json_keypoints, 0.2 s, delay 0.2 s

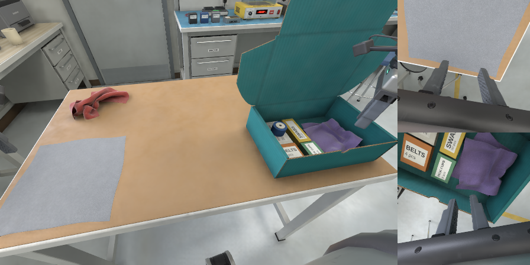R 284 -474 134, -1 1 -100, 53 -85 -1, 21. L 422 300 112, 0 0 -100, -99 12 0, 50. Base. Head -17 46. Camera 117 -24 392, 67 -21 -72, -30 -96 0
{"right": {"points": [285.0, -475.2, 254.1, 273.2, -456.5, 134.4, 295.0, -491.8, 133.9]}, "left": {"points": [421.4, 300.1, 232.0, 386.9, 304.4, 111.9, 456.6, 296.2, 112.1]}, "base": [0.0, 0.0, 0.000], "head": [-0.300, 0.801]}

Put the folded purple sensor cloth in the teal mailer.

{"right": {"points": [278.2, -476.5, 243.2, 273.4, -460.3, 123.4, 281.7, -490.1, 123.0]}, "base": [-0.1, 0.0, 0.000]}
